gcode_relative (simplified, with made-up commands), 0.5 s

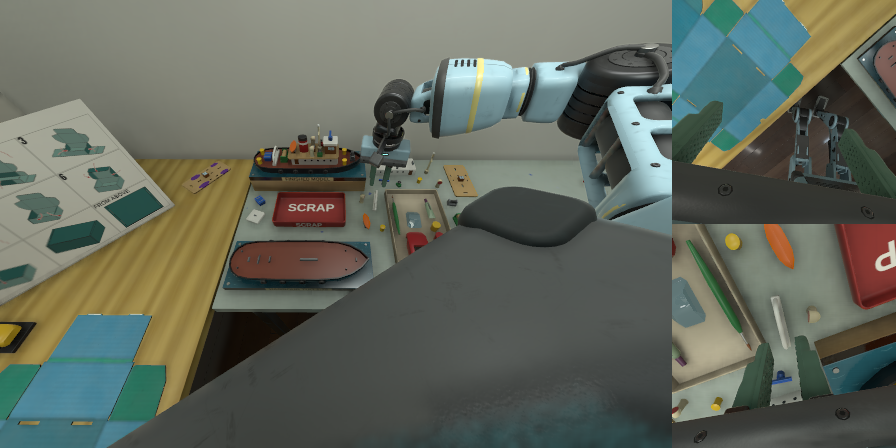R 493 -379 86, 0 0 -100, 67 74 0, 22. L 399 297 402, 0 0 -100, 0 -100 0, 110. Base. Head -32 54. Camera 169 -39 517, 49 -31 -81, -53 -85 0

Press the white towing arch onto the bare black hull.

T1 G91 G1 X-1.4 Y-2.7 Z-26.2
